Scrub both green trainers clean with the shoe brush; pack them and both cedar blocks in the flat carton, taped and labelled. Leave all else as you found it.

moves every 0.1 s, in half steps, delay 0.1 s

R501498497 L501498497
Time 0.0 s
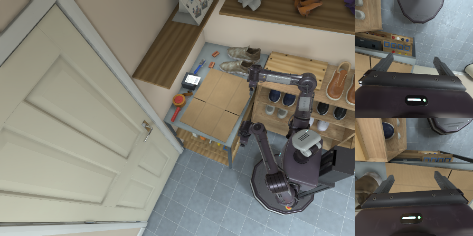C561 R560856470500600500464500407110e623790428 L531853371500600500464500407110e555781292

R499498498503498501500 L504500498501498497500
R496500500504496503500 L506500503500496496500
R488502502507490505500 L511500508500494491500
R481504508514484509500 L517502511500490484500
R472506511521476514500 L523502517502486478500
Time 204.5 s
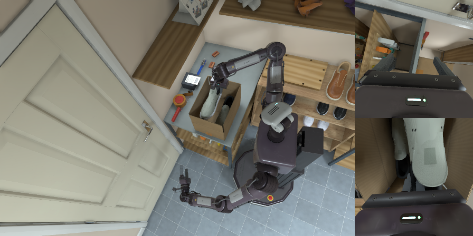C561 R500831455499600492410503544009e578747457 L418904345496505600488401504110e490845273

R493566504502500495500e448516510
R492564502503500496500e450518509
R492562502503500496500
R492560502
R495558503500498500500
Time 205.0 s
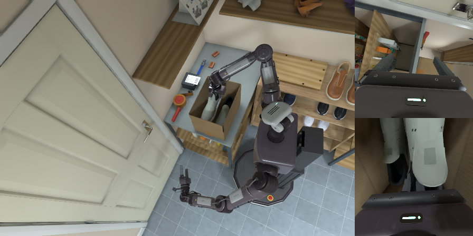C561 R498851456506600496411507544009e564751460 L418904345496505600488401504110e490845273

R498558501
R498556501
R498552501
R499542498
R501534497
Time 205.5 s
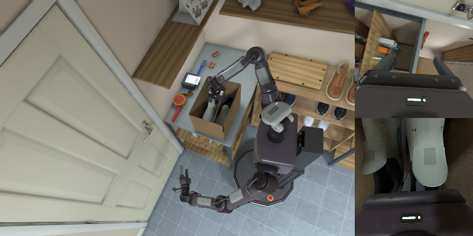C561 R496868457507600496410508544009e556757463 L418904345496505600488401504110e490845273

R502524499
R502516499
R502508499
hold
hold
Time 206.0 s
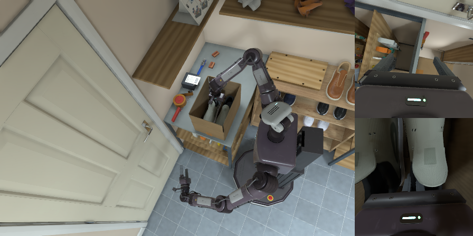C561 R496875457507600496410508544009e553760464 L418904345496505600488401504110e490845273

hold
hold
hold
R503498501
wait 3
R502500499500500500531
hold
hold
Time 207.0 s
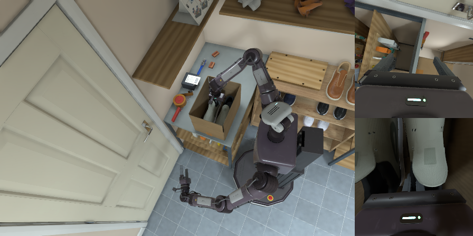C561 R496875457507600496410508544009e553760464 L418904345496504600488401504110e490845273

hold
R502498499
hold
R502492499
R504482498
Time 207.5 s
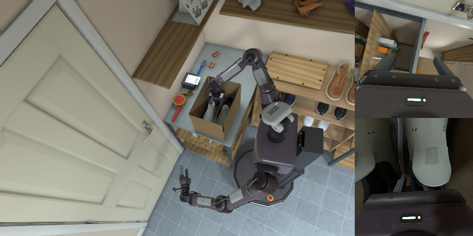C561 R496875457507600496410508544040e553760464 L418904345496504600488401504110e490845273

R505466497
R506442499
R505422497e526474488
R507410496
R512402493499500503500
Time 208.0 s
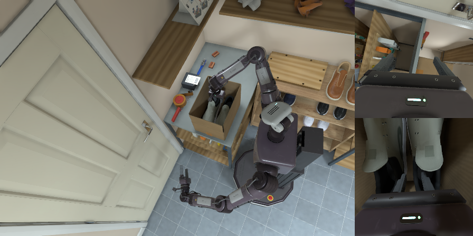C561 R497863457507600496410508544040e559755463 L418904345496504600488401504110e490845273

R517396493497502506500
R519392492494500510500
R518388491492500511500
R515386494491502516500
R511388499488506525500e572508498
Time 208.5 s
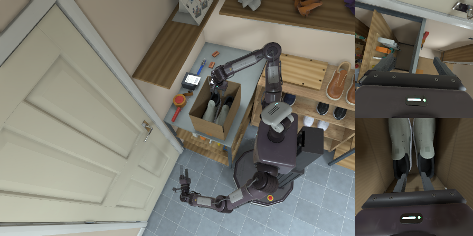C561 R500833455499600492410503544040e577748458 L418904345496504600488401504110e490845273

R509404518485518526500e570520503
R509434559484538525500e561524504
R510460590483554523500e557530505
R514476606479564525500e556540511
R519486610477566524500
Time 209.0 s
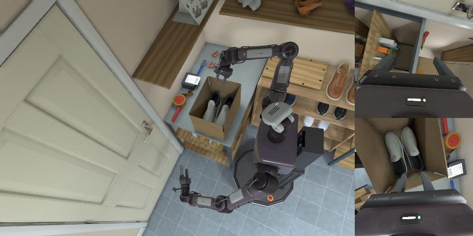C561 R503811466471594483427490567040e597753459 L418904345496504600488401504110e490845273

R523498610471566522500
R523512606467564520500
R522526600465562519500
R516538593462560518500
R510550586460558515500
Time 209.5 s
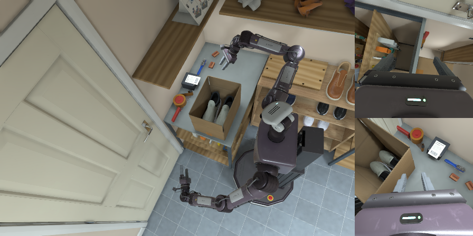C561 R508812497442580484482506598040e610772464 L419904345496505600488401504110e490845274

R501556574460554510500
R491556559461546507500
R486552546467538506500
R485544535474528503500
R487530523482520501500
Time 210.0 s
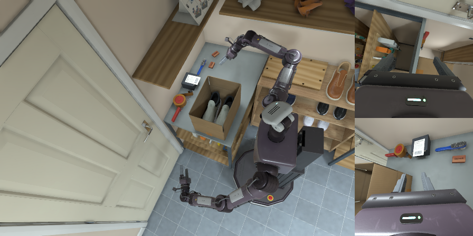C561 R507827517428568487525543587040e610785468 L418904345496505600488401504110e490845274

R492520511489514501500
R498508505494508501500
hold
R501500497
hold
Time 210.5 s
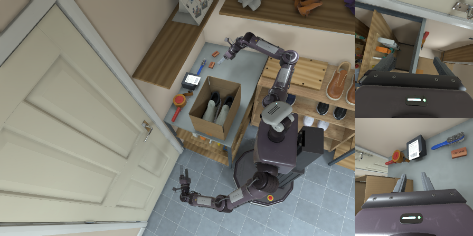C561 R505833521426566488534552578040e608788470 L418904345496505600488401504110e490845273

hold
B499497504
B494488517
B488476535
B484465549
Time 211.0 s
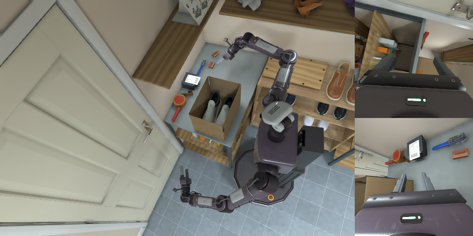C561 R502833521426566487533552579040e607788473 L420904343494504600488401503110e493845273

B482460555
B483461553
B486469543
B491480528
hold
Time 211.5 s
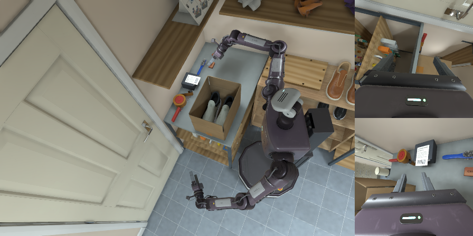C561 R484833522430566473517552584040e594788493 L437903332475505597487401502110e521845276

hold
hold
hold
hold
hold
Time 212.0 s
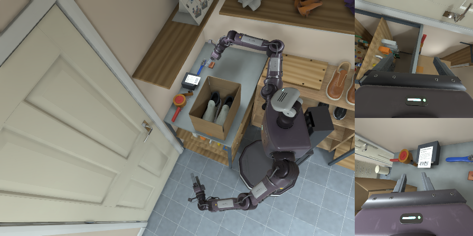C561 R481833520431566472515552584040e593788495 L437904329473504596487401501110e523845277

hold
hold
R502496495
hold
R504496498 L502496499
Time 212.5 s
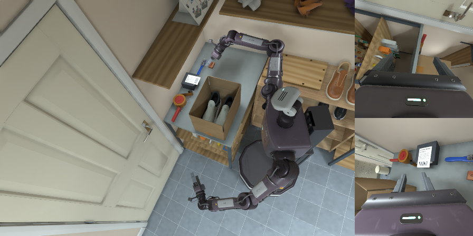C561 R481833521431566472515552584040e593788495 L438904330473505596487401501110e523845277

R502486499e494488501 L502484499e498488505
R502468499e494472501 L504468498e498470505
R503456496e494460501 L504456498e497460504
R503454496e494460501 L504454500e498458501
R503460496e495462503 L503460501e498462508
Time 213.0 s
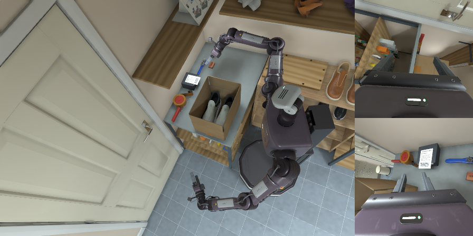C561 R481827521431566472515552584040e593782495 L437898330473505596487401501110e523839276

R502472499e496472502 L502474499e496474514
R502490499 Le497492511
hold
R503498496
hold
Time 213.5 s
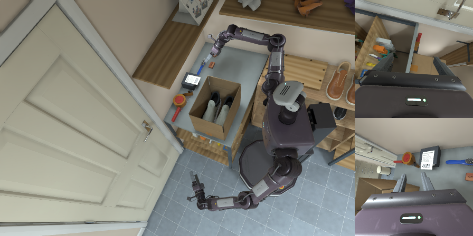C561 R481822521431566472515552584040e593776495 L438892330473505596487401501110e523834277

hold
R505506504502502499540
R508518514506504499500
R512534527512506496500 L502496499
R517550541517508493500
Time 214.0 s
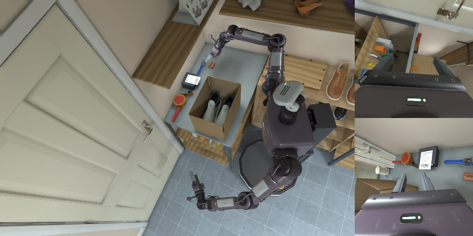C561 R482824523431567474517550585040e594776495 L438892330473505596487401501110e523834277

R520570555523512492500
R525584568527516490500
R529590575528516489500
R529592575528516489500
R530592572530518488500
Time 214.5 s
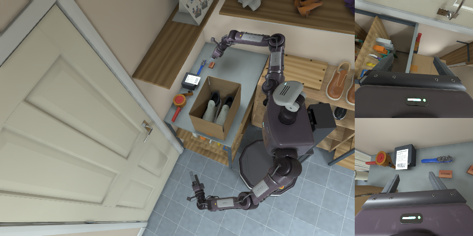C561 R487844540435576497530529591080e593776495 L438892330473505596487401501110e523833276

R529586571528516489500
R523572560525514491500
R521558548520512494500
R514536531514508497500
R509520518510504497500
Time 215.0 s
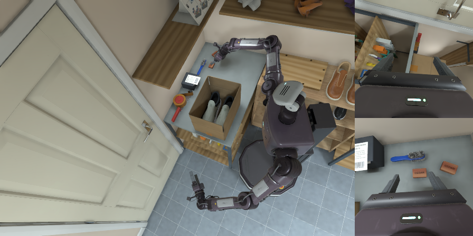C561 R494867558444579524545504589080e587779497 L437892330473505596487401501110e523833276

R506508506
hold
hold
R497506499
R491518505
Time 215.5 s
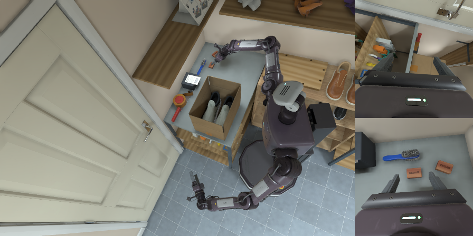C561 R495870561445579529546500589080e586780497 L438892330473505596487401501110e523833276

R484530509
R480538509
R483540507
R489538506
R495536503
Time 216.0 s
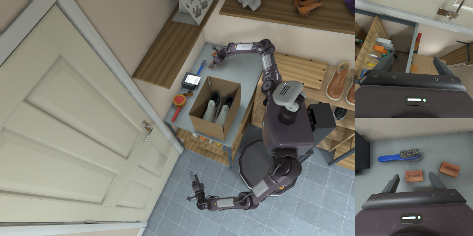C561 R490879563446579528546500589080e578787498 L437892330473505596487401501110e523833276

R499534498
R501528497
R501522497
R504510498
R504500498
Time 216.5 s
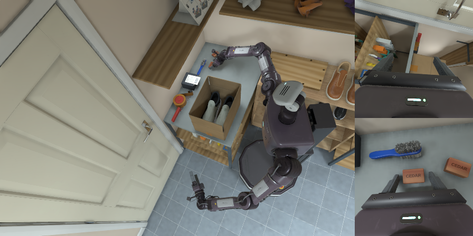C561 R489888563445579528546500589080e573792498 L438892330473505596487401501110e523833276

L504498498
hold
R501498497500500500460
R501498497500500500460
R501496497500500500460
R502496499500500500460
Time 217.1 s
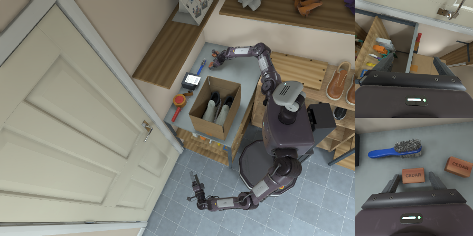C561 R489889563445579528546500589076e573792498 L438892330473505596487401501110e523833276

R502496499500500500460
R501498497500500500490
R501496497501500502490
R503486496501500502490
R506472494
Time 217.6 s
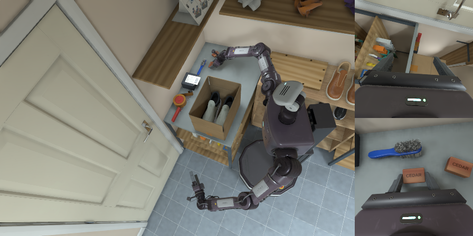C561 R489889563445579528546500589059e573792498 L438892330473505596487401501110e523833276

R506450490
R504430486
R504416482497496499500
R498406476493490499500
R489396467485474497500e513490500
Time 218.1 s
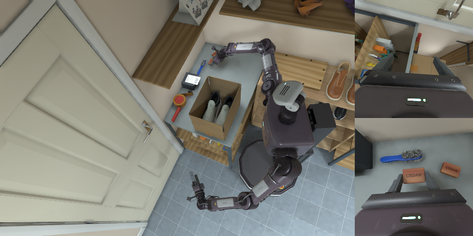C561 R490874561445579528545500589059e581784498 L438892330473505596487401501110e523833276

R484390458478460498500e488508499
R486386444477454503500e478512501
R494386433478452510500
R506386422483454518500
R513392411486456525500
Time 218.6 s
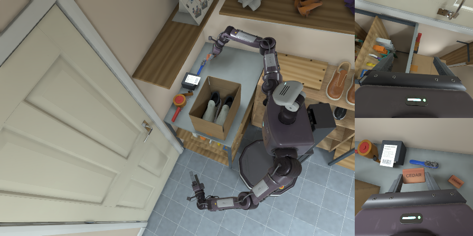C561 R487844549440579493512517598059e581783498 L438892330473505596487401501110e523833276

R521398405493458529500
R526408397497462529500
R527420390500464530500e574496481
R524430385503464530500e570508478
R520442380505466527500e561514478
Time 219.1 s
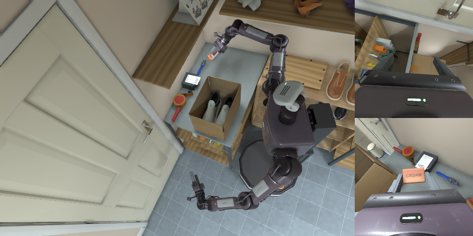C561 R492817522430562465470519593059e599778494 L438892330473504596487401501110e523833277

R519454374507468521500e552516479
R512462371509468518500e537518485
R506472367509470513500
R500484368509472509500
R497494368509472504500
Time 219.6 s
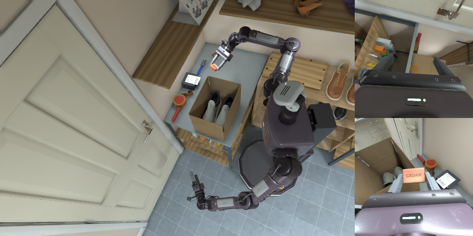C561 R496805488432552448441503581059e613782488 L438892330473505596487401501110e523833277

R492500368508474502500e482514509
R487504371508476498500e464514522
R485510374508476493500
R484514381505478493500
R484514399503482494500
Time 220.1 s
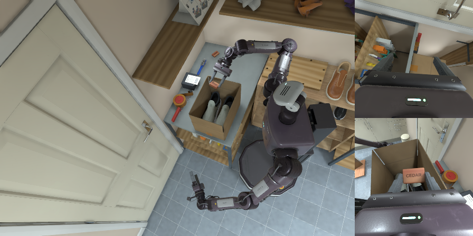C561 R493806453446557438423498564059e606785491 L438892330473505596487401501110e523833277

R489510420504486495500
R494506446503490496500
R498502467501494497500
R501500486
R503500496
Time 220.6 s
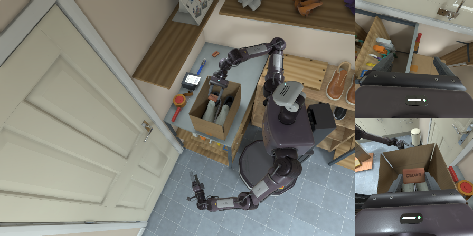C561 R489809433457561434416500554059e593784496 L437892330473505596487401501110e523833276

hold
hold
R500508496504500498500
R498522492509500495500
R495544487518500491500
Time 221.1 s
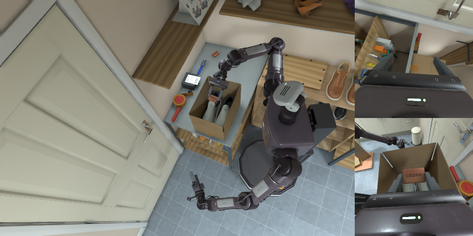C561 R489811432458563435416500554059e592784496 L438892330473505596487401501110e523833276

R494562480524500485500
R492574477527500483500
R489580476529500482500
R489582476529500482500
R492582477529500482500
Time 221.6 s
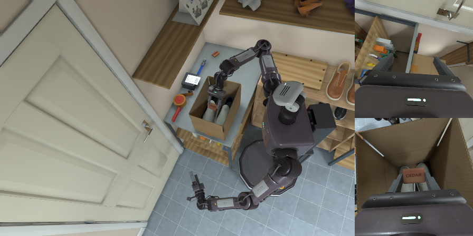C561 R486831427469582452416500554059e574786498 L438892330473505596487401501110e523833276

R494580476524500485500e408516486
R492578477519500490500
R493576479512502493500
R493576479507502496500
R492570481
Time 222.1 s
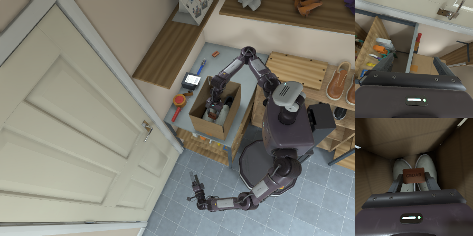C561 R483854421480593468416500554059e552791494 L437892330473505596487401501110e523833276

R493564483
R496552488
R499538494
R501526497
R502518499
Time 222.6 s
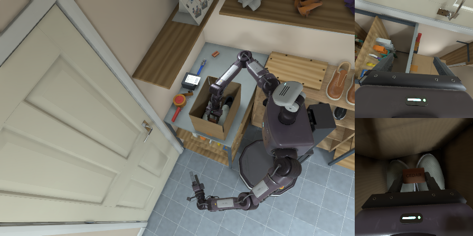C561 R481869417480593469416500554059e547797492 L438892330473505596487401501110e523833276

hold
R503500501
R503500501
hold
R503500501500500500513
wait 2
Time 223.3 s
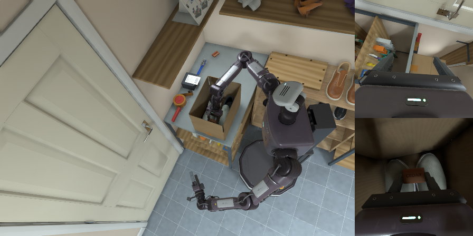C561 R482870417479593469416500554059e548798492 L438892330473504596487401501110e523833276

hold
hold
hold
R502496499
R502488499
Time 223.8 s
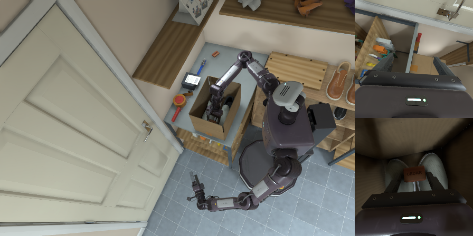C561 R482871417479593469416500554072e548798492 L438892330473504596487401501110e523833276

R502474499
R504450503
R506428506
R512410518498500501500
R518400529496500502500
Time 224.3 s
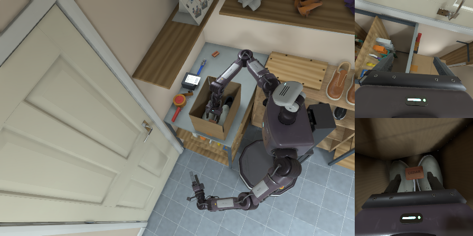C561 R482860418479593469416500554072e548795492 L437892330473504596487401501110e523833276

R519400531488498507500
R518402529478498514500
R514408526473500517500
R513412525469500519500
R513412532467502520500
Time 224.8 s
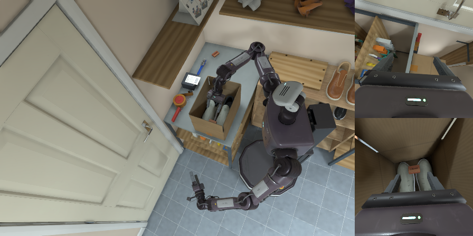C561 R486833426471585455416500554072e567787497 L438892330473504596487401501110e523833276

R514414547467506520500e608490494
R515426574470512516500
R511440601472518511500
R506454617474524507500
R497464622479528502500
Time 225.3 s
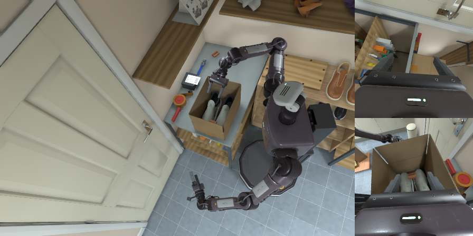C561 R489812444454563437421503561072e597784495 L438892330473504596487401501110e523833276

R487474623484530495500
R479484625490532490500e484496509
R469498624497534486500e459498513
R462508623502534483500
R457520623508536482500
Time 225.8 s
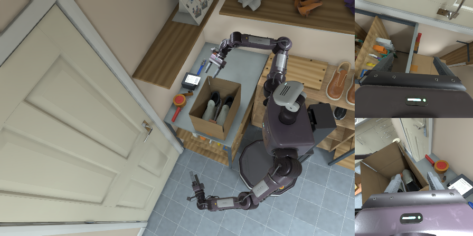C561 R485806479439557445443516581072e600782494 L438892330473504596487401501110e523834276

R456532621513538482500
R457542619516538483500
R461550617517540484500
R467558616517540486500
R476564615518542488500
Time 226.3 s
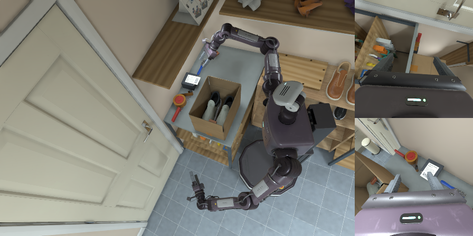C561 R473815514435571475477513596072e583783497 L438892330473505596487401501110e523833276

R486570614519542492500
R496572611518544495500
R509576606517546498500
R521578602514544501500
R535578599511544503500
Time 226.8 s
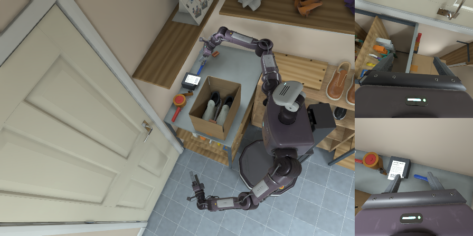C561 R470835546437577512518499598072e577785498 L438892330473505596487401501110e523833276

R548578594509546504500
R562576585508546507500
R574572578505546509500
R585566570502544508500
R589560559500540509500
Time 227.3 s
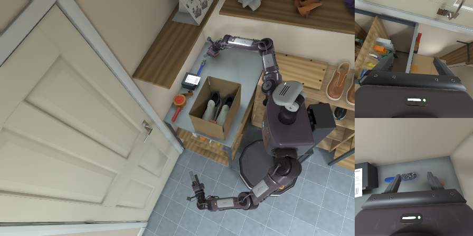C561 R484856573446572543558495581072e580784498 L438892330473505596487401501110e523833276

R580550548500534509500
R567538539500528504500
R546524525499520503500
R526514511501510502500
R515506503501504502500
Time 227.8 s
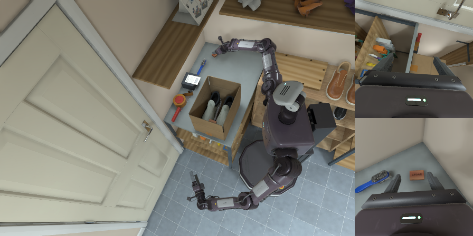C561 R503869586456570557579500561072e580784498 L438892330473505596487401501110e523834276

R506498499500502500500
hold
hold
R497506504500500500508
R493516508
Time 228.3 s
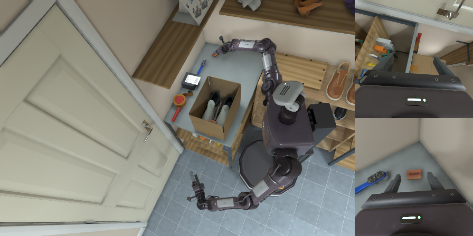C561 R505870586458570558581500559072e580784498 L438892330473505596487401501110e523834276

R487528514
R485536519
R489538517
R492536511
R497534506
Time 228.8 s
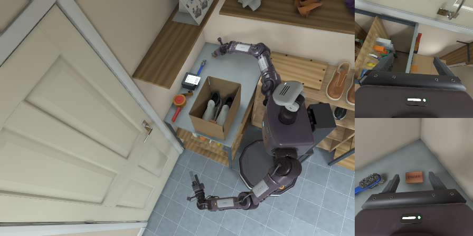C561 R501879591458570558581500559080e572794498 L438892330473505596487401501110e523833276

R500534500
R502528499
R504522498
R503510496
hold
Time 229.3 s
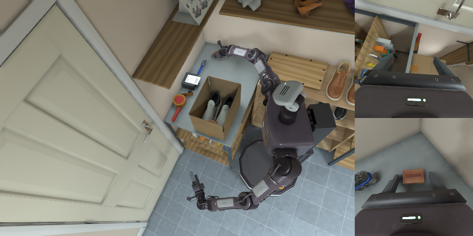C561 R501888592458570558581500559080e566801496 L438892330473505596487401501110e523833276

hold
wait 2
R503498496500500500460
R503498496500500500460
R504496498501500502460
R502496499501500502460
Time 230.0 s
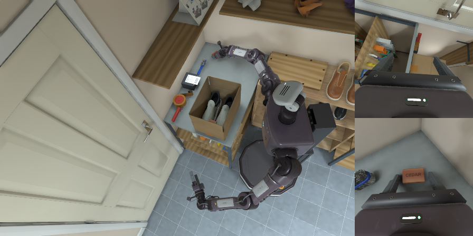C561 R500888592458570558581500559070e566802496 L438892330473505596487401501110e523833276

R501498497500500500460
R501498497500500500490
R503492496500500500490
R503480494500500500490
R504460491
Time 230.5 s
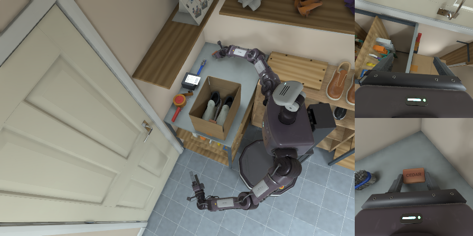C561 R500888592457570558581500559059e566801496 L438892330473505596487401501110e523833276

R507436487
R505418479501498497500
R500406470
R490402456499494494500
R478402437499488489500
